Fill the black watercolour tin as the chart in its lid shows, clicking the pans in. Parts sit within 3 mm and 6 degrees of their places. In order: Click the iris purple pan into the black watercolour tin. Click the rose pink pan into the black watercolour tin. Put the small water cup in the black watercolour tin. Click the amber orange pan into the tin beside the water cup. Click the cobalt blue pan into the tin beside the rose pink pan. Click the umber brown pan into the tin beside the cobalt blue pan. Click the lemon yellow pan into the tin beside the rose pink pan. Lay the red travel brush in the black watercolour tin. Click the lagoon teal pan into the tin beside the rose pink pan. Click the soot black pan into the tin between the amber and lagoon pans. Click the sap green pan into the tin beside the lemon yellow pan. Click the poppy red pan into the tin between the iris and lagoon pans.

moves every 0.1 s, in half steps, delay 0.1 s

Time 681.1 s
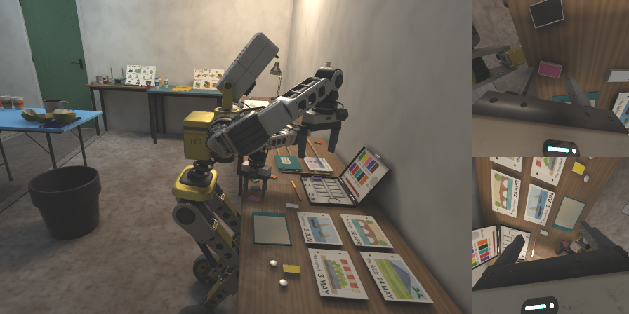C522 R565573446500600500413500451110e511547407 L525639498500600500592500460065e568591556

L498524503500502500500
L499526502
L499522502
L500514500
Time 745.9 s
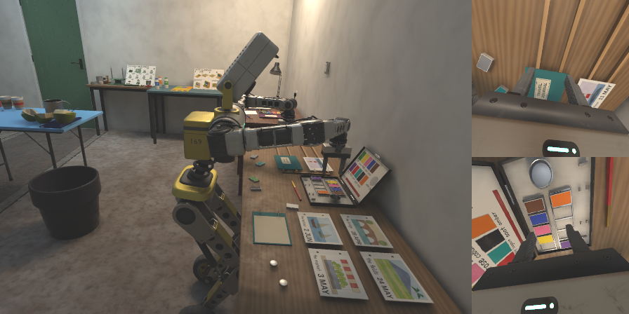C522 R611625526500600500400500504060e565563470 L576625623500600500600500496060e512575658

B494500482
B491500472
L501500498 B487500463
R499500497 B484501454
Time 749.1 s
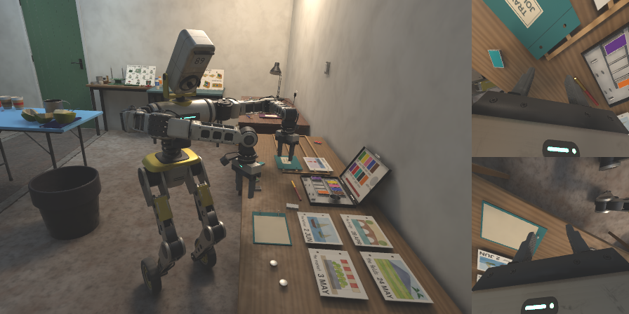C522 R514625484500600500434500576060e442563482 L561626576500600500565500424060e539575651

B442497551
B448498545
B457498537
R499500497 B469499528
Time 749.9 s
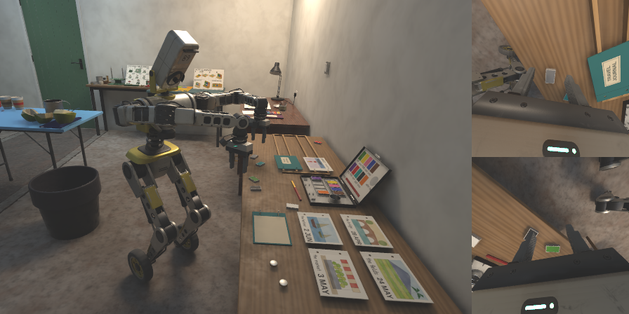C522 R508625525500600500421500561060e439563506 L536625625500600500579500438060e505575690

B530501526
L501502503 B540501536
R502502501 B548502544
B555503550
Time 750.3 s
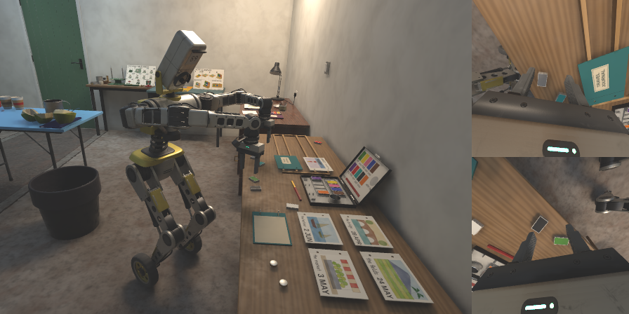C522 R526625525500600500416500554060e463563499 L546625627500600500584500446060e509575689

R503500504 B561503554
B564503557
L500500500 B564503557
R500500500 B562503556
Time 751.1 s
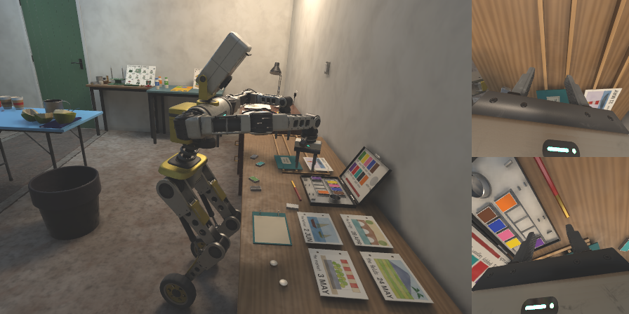C522 R589626540500600500403500525060e537563496 L575625643500600500597500475060e521575690

R498498499 B524501522
B512500512
R498498499 L501500498
R497498498
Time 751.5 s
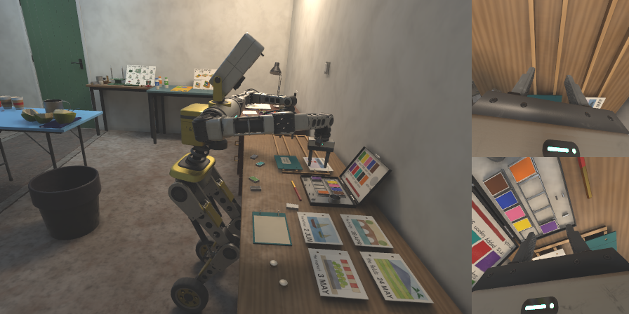C522 R600626545500600500402500519060e546563497 L580626647500600500598500481060e522575690

hold
hold
hold
hold
R494502494500516500470
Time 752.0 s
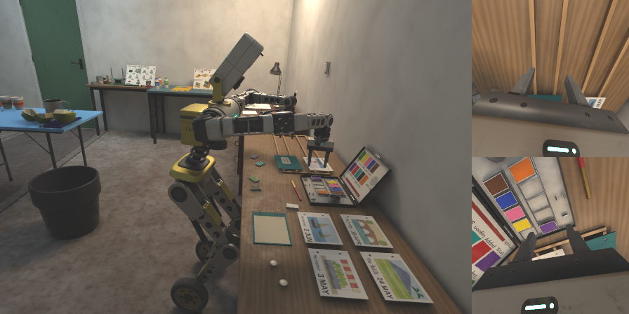C522 R599625545500600500402500519060e546563497 L580625646500600500598500481060e522575690

R486504488500534500500
R480504482500552500500
R478506478500564500500
R476508477500570500500
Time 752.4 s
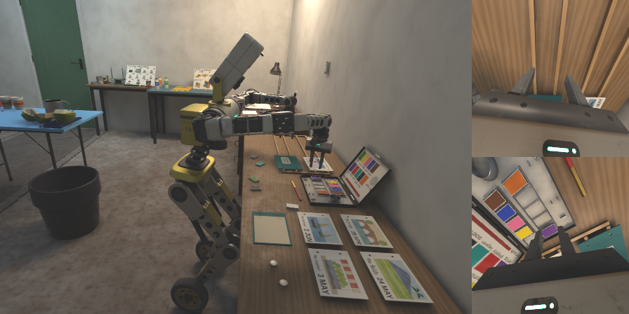C522 R596626543500600500409500541030e545562493 L580626646500600500598500481060e522575690

R477506480500572500500
R480504482500572500500
R480506482502572501500
R480506482502572501500
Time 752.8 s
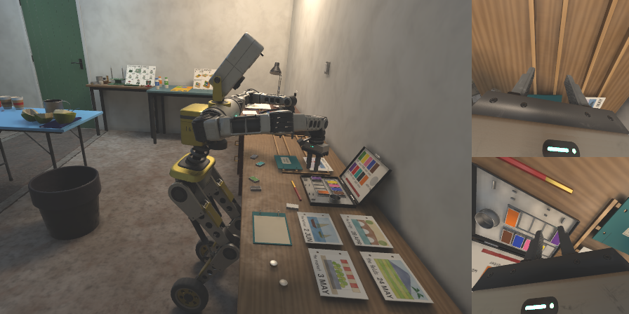C522 R591628538500600500449500586030e542559485 L580626646500600500598500481060e522575690

R482504483500572500500e487482481
R482504483500572500500e488480484
R481506485500572500500
R482506483500572500500
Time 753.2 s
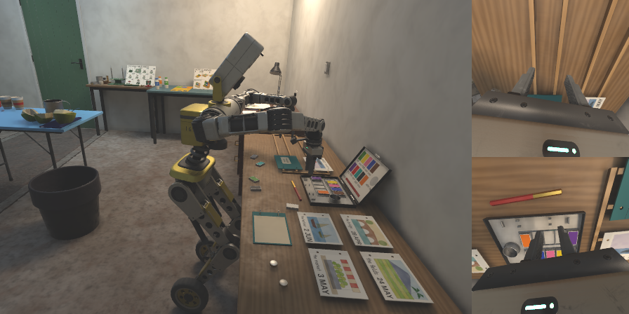C522 R587629534500600500501500600030e540556481 L580625646500600500598500481060e522575690

R482506483500572500500
R479504484500572500500
R479506484500572500500
R480506482502572501500
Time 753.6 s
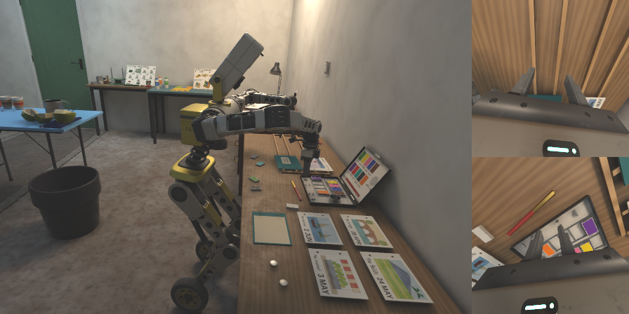C522 R583630531501600500547500588030e538554479 L580626646500600500598500481060e522575690

R483506481502572501500
R480508482500572500500e487482490
R479512481500572500500
R479512481500568500500
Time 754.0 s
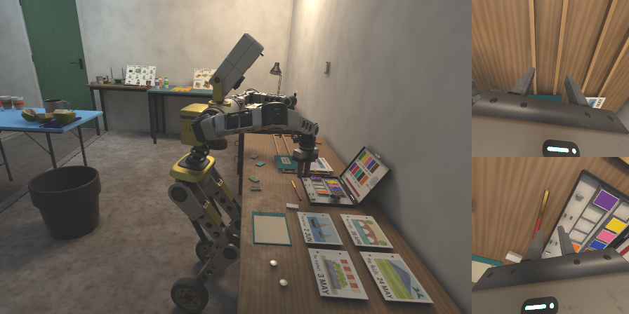C522 R579631527500600500586499551030e535551475 L580626646500600500598500481060e522575690

R479516481499562502500
R480522482499544502500
R485528487500524500500
R491524492
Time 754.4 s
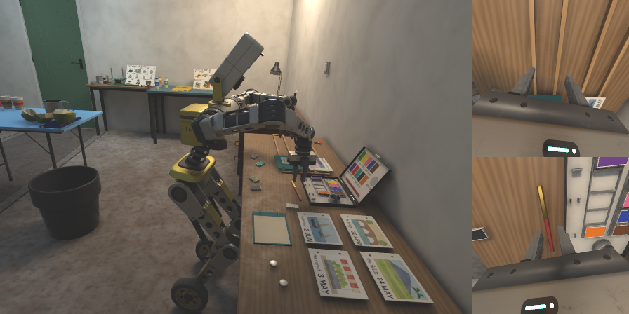C522 R574635523500600500600500509030e532550473 L580625646500600500598500481060e522575690

R497516496
R501510498500500500500
hold
hold
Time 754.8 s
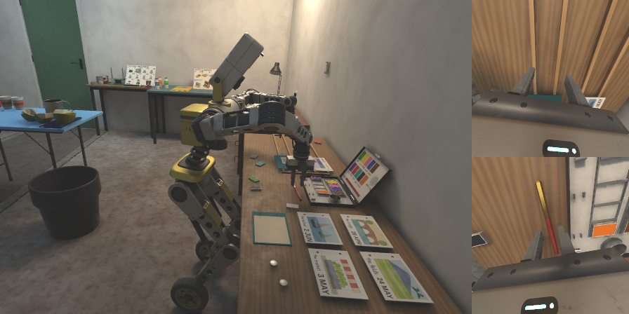C522 R573639521500600500600500505030e533551472 L580625646500600500598500481060e522575690

hold
R501514503
R501528503
R499530502
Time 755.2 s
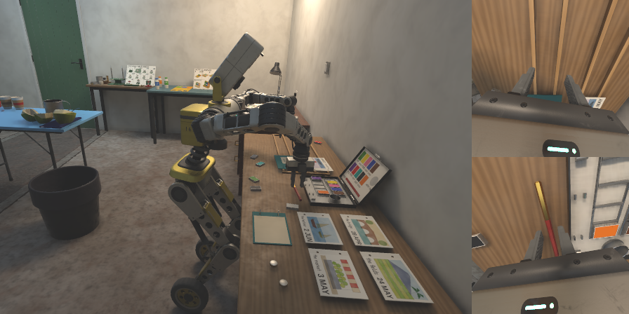C522 R573642522500600500600500505030e534553472 L580626646500600500598500481060e522575690

R499524502
R500516500
R498510499500500500470
hold
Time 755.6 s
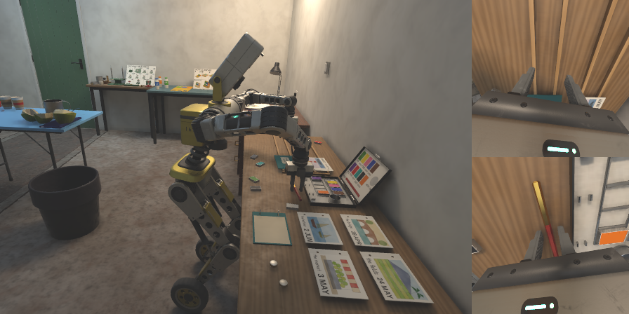C522 R573646522500600500600500505030e535555473 L580626646500600500598500481060e522575690

R500500500
hold
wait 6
R500496500
R500480500500496500500
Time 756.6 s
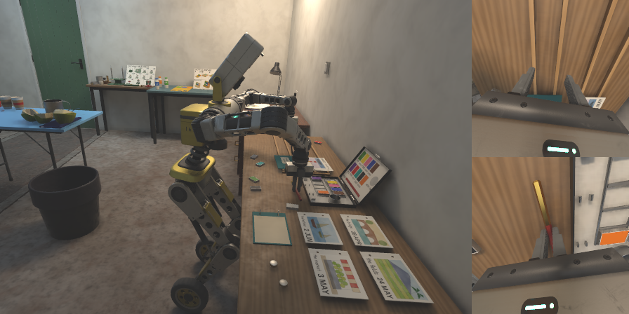C522 R573646522500600500600500505010e534555473 L580626646500600500598500481060e522575690

R500464500500488500500
R500466500500464500500
R502474501500440500500
R504480500499432502500
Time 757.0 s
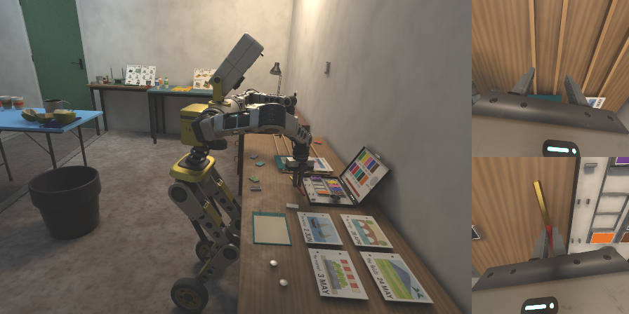C522 R573640522501600500597500524010e533552472 L580625646500600500598500481060e522575690

R506482501499430502500e498496499
R506484501500428500500
R506486501500428500500
R507488499500430500500
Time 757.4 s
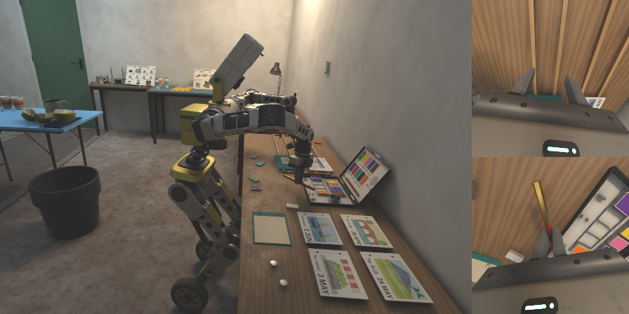C522 R574635522500600500566500575010e532553471 L580625646500600500598500481060e522575690

R509488500500430500500
R511488501500428500500
R511490501500428500500
R512492502500430500500
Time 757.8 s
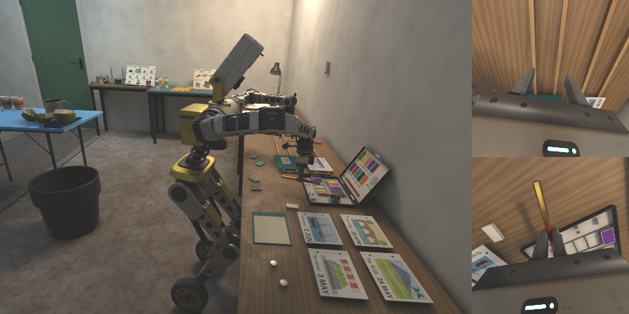C522 R577633522500600500518500598010e533555470 L580626646500600500598500481060e522575690

R513494501500430500500
R514496503500428500500
R514498503500428500500e506506506
R514500503500428500500e504504505
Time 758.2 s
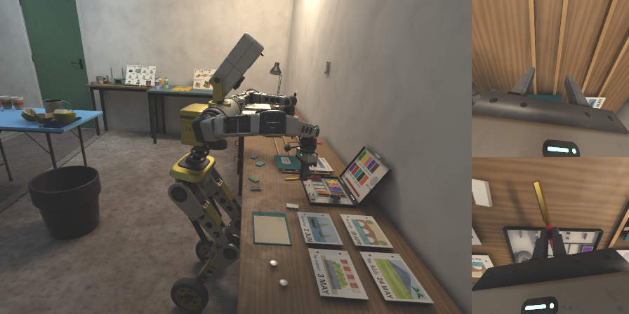C522 R579632523500600500471500596010e534557470 L580625646500600500598500481060e522575690

R515500502500428500500
R515500502500428500500
R517500503501428498500
R517502503501428498500
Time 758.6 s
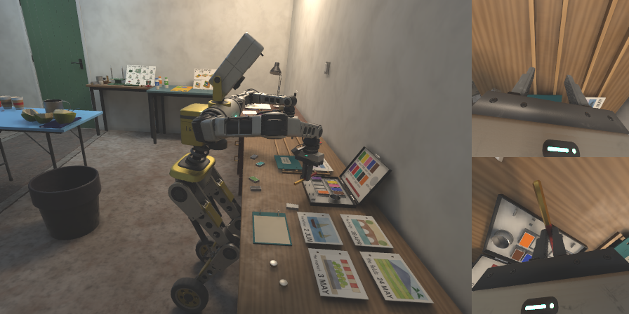C522 R583632523500600500421500561010e535559472 L580626646500600500598500481060e522575690

R517504503498430499500
R517508503498432499500
R517512503500438500500
R515518502500456500500
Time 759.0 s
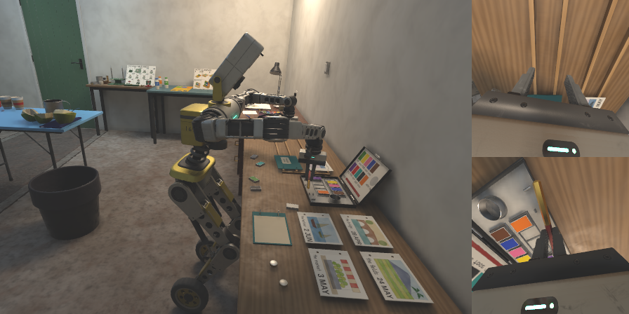C522 R587634524500600500401500515010e537563474 L580626646500600500598500481060e522575690

R511524501500474500500
R506522501
R502516501
R500510500
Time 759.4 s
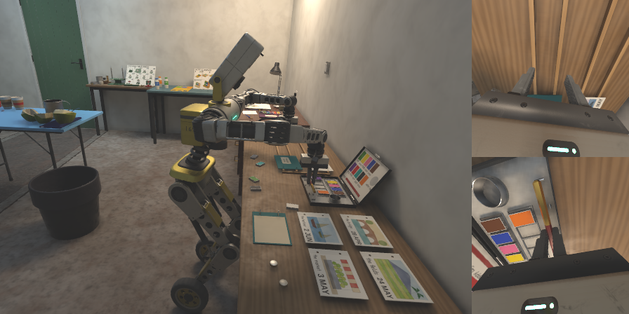C522 R588638524500600500400500504010e538565475 L580626646500600500598500481060e522575690

R500506500
hold
hold
hold
R499512502
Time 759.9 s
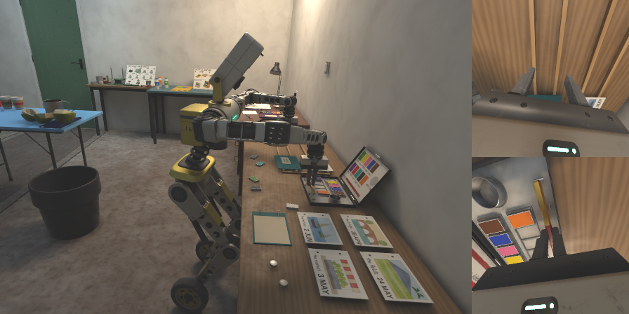C522 R588639524500600500400500504010e539566475 L580625646500600500598500481060e522575690

R498522503
R499518502
R500510500
R500510500
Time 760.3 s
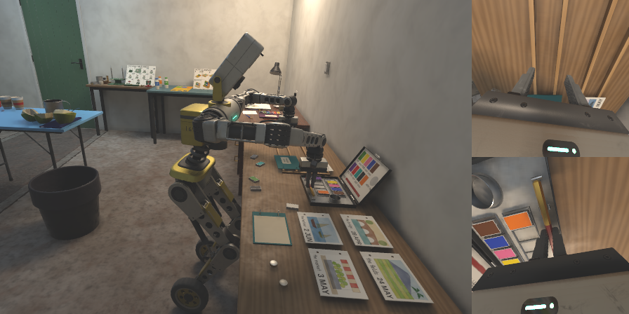C522 R588642525500600500400500504010e539568475 L580626646500600500598500481060e522575690

R500514500
R500512500
R500510500
R500506500
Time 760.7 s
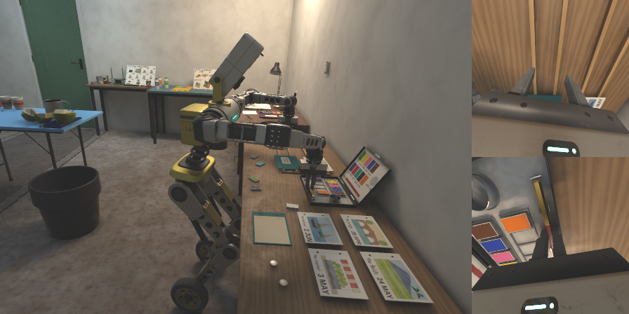C522 R588644525500600500400500504010e539569476 L580626646500600500598500481060e522575690

hold
R500502500
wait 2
R500502500500498500510
R500502500500498500503
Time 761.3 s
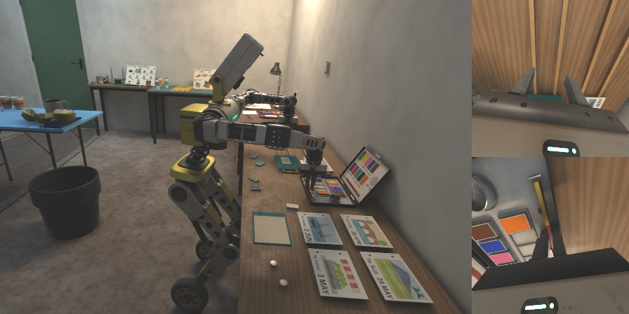C522 R588645525500600500400500504010e539570476 L580625646500600500598500481060e522575690

R500502500
Re501494503
hold
hold
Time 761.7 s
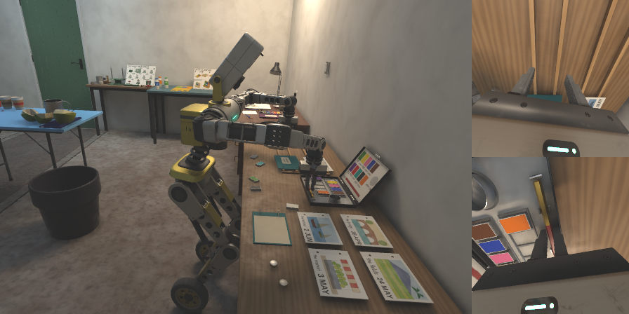C522 R588645525500600500400500503013e539569476 L580626646500600500598500481060e522575690

hold
hold
R500486500
R499464502
R488446516500494500540
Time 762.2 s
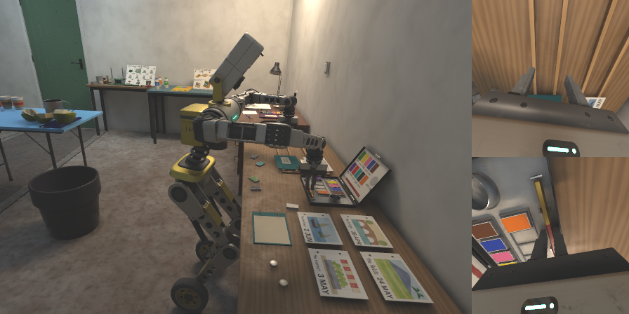C522 R588642525500600500400500503013e539567476 L580625646500600500598500481060e522575690

R469440540500484500540
R452452560500474500540
R442474575500468500513
R437492584499466502500
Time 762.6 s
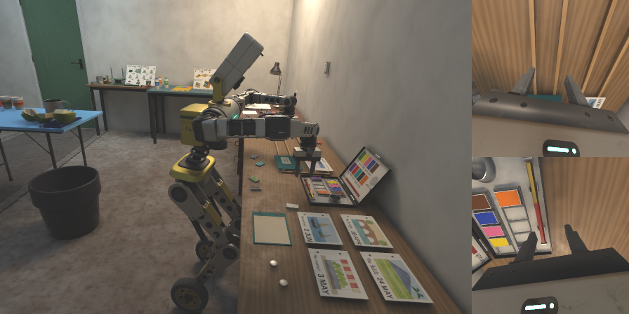C522 R579632537500600500401500485065e539561478 L580625646500600500598500481060e522575690

R434498585500466500500
R434502585500464500500
R434500585500462500500e518492554
R434500585502462501500e518492563
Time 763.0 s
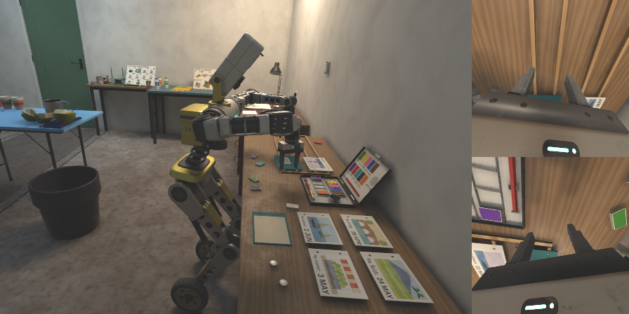C522 R564632555501600500409500459065e543560489 L580625646500600500598500481060e522575690

R434500585502462501500
R434500585500464500500
R434500585500466500500
R438504582500468500500
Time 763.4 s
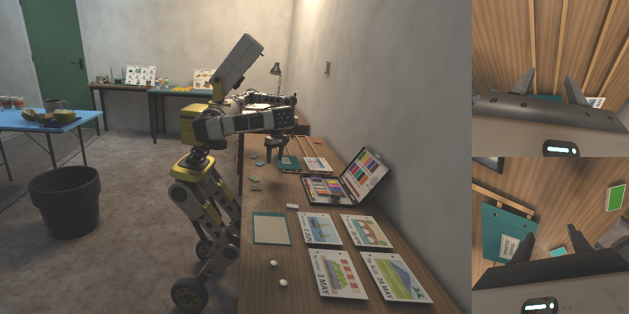C522 R550632574501600500424500435065e546559504 L580626646500600500598500481060e522575690

R440510579502472501500
R450516564502480501500
R467524543500490500500
R482526524500496500500
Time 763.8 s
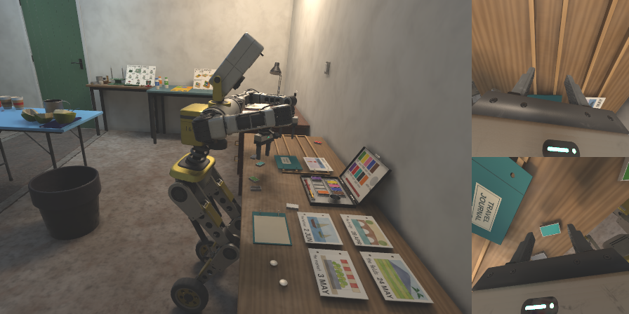C522 R540634587500600500435500424065e547561516 L580626646500600500598500481060e522575690

R492520509
R500514500
R501508498
hold
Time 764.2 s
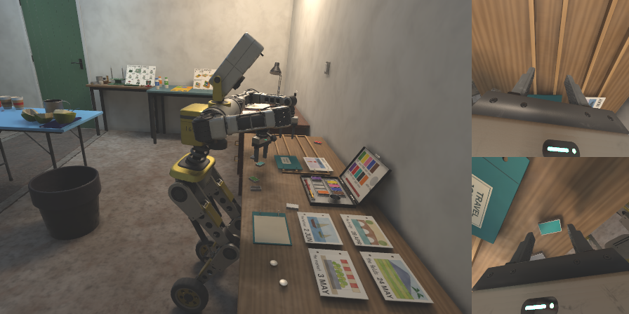C522 R538639589500600500435500424065e547563520 L580625646500600500598500481060e522575690

hold
R501512498
R503524499
R502528501
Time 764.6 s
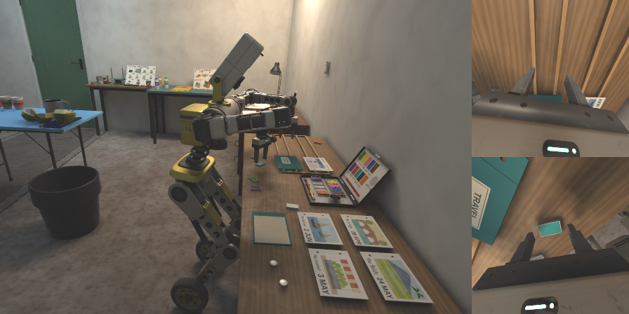C522 R538641589500600500435500424065e547565521 L580625646500600500598500481060e522575690

R502522501
R501514498
R500508500
hold
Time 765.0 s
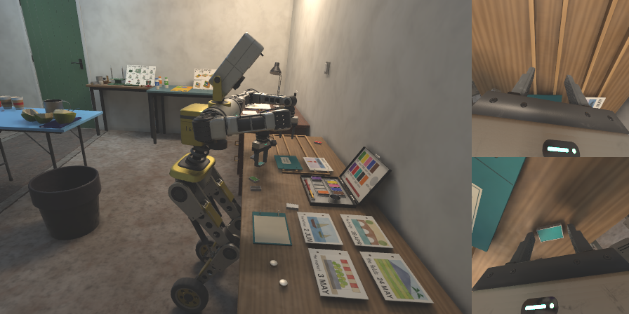C522 R538645589500600500435500424065e547567521 L580625646500600500598500481060e522575690

hold
R500500500500500500465
hold
hold
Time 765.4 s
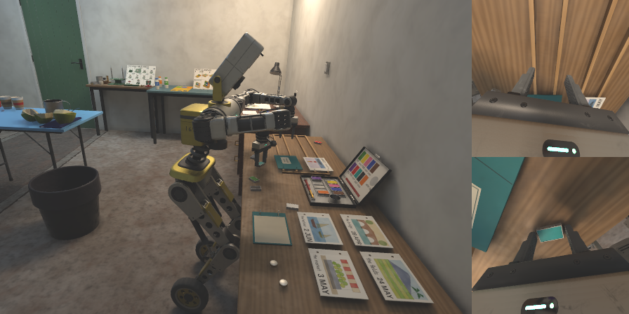C522 R538645589500600500435500424046e547567521 L580625646500600500598500481060e522575690

hold
R500496500500500500490
R501478498500500500490
R505458496500502500490
R520442481500510500500
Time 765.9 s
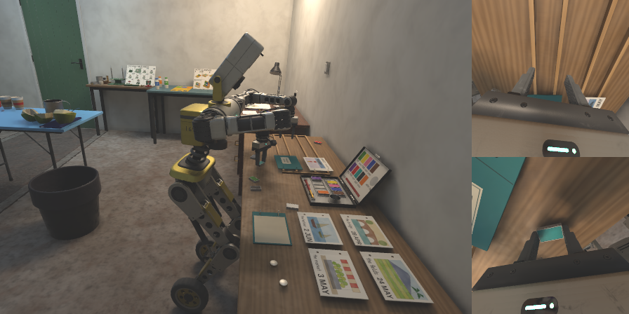C522 R539642589500600500435500424046e547564520 L580626646500600500598500481060e522575690

R537436466500518500500
R556454449499524502500
R569478438499528502500
R576494435500530500500
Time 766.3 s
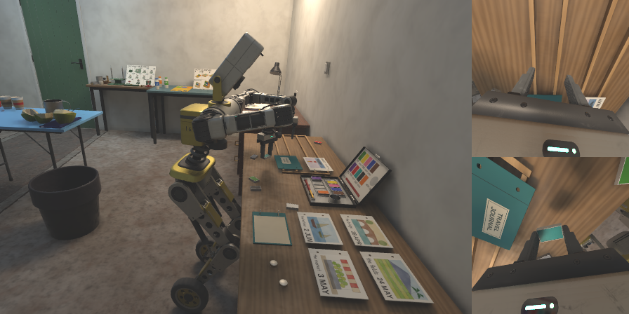C522 R548631580500600500425500434046e547560508 L580625646500600500598500481060e522575690

R576500435500532500500
R575500432500532500500e492494452
R575500432498534499500e491498454
R575500432499534497500e493506459
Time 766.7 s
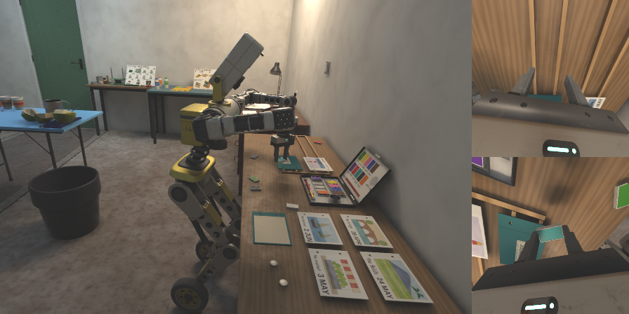C522 R565630565500600500411500454046e545560497 L580626646500600500598500481060e522575690

R575502432500534500500e494506467
R577500433500532500500
R574500434500532500500
R574500434498530499500
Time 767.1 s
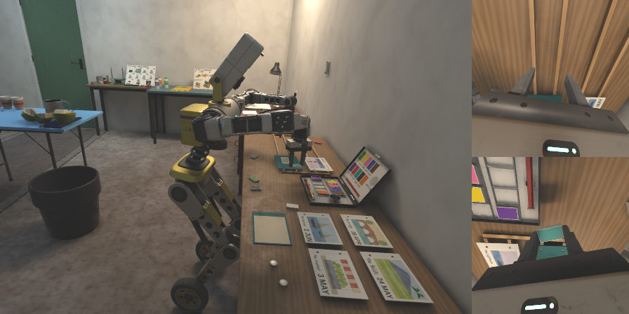C522 R581630551500600500402500478046e544562490 L580625646500600500598500481060e522575690

R574502434498528499500
R569512438500526500500
R561522445501520498500
R542528462499512497500
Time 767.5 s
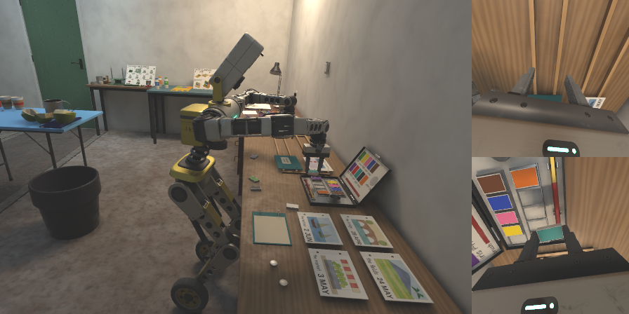C522 R597632536499600500400499499046e544566489 L580625646500600500598500481060e522575690

R522532480498506499500
R511526492
R503518499
R499510502
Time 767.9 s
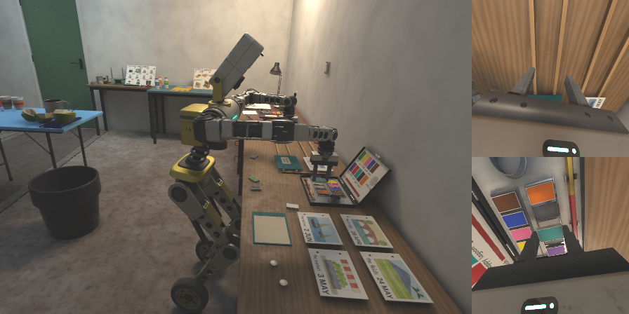C522 R602638532500600500400500503046e545569490 L580626646500600500598500481060e522575690

R499506502
hold
R500500500
hold
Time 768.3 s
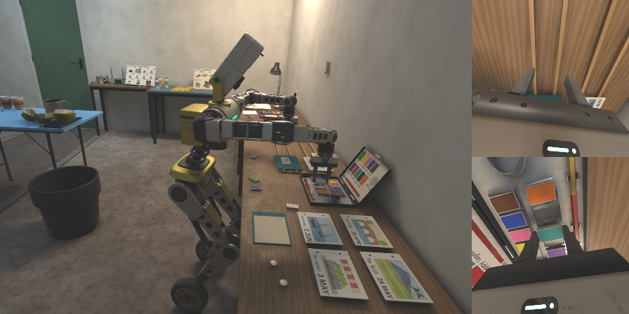C522 R602639532500600500400500503046e545570490 L580625646500600500598500481060e522575690

hold
R500510500
R500520500
R500520500
R501516498
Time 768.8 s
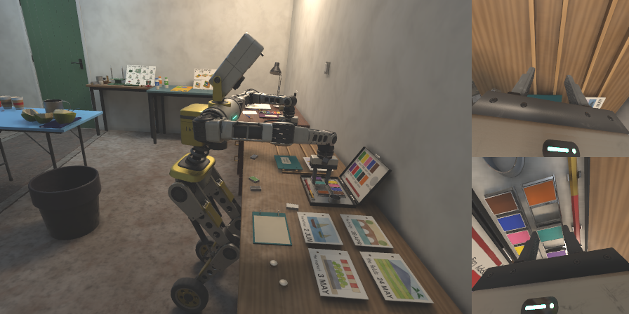C522 R602642532500600500400500503046e545571490 L580626646500600500598500481060e522575690

R501518498
R500520500
R500524500
R500532500
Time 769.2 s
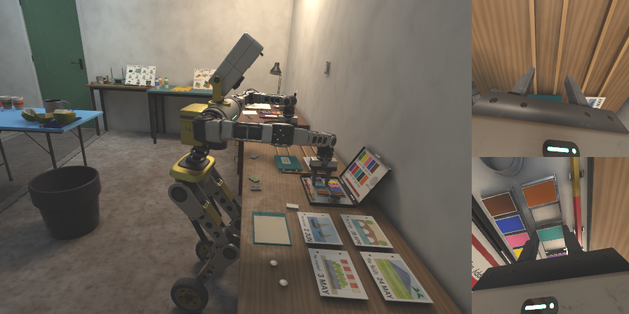C522 R602644532500600500400501504046e546572491 L579625646500600500598500481060e522575690

R500536500
R500534500
R500524500
R500514500
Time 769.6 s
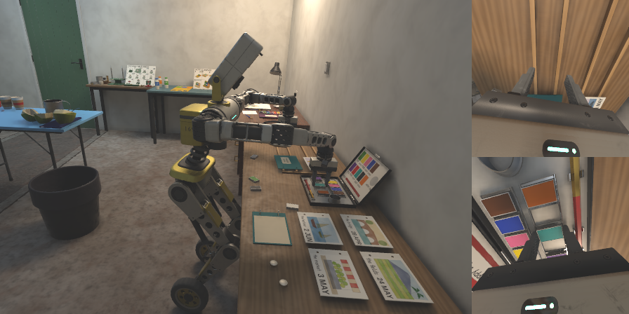C522 R602644532500600500400500503046e546573491 L579625646500600500598500481060e522575690

R500506500
R500500500
R500498500
hold
hold
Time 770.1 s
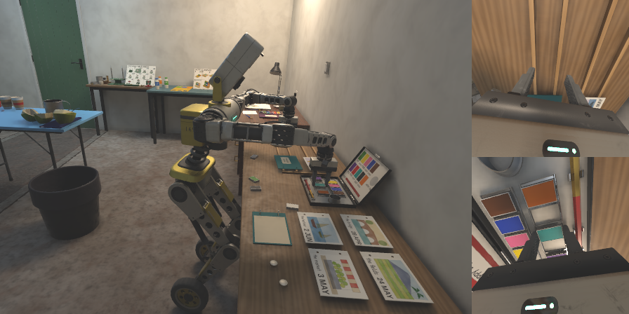C522 R602644532500600500400500503046e545572490 L580625646500600500598500481060e522575690

R500496500
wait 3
R500496500
hold
hold
R500496500500500500510
R500496500500500500507
hold
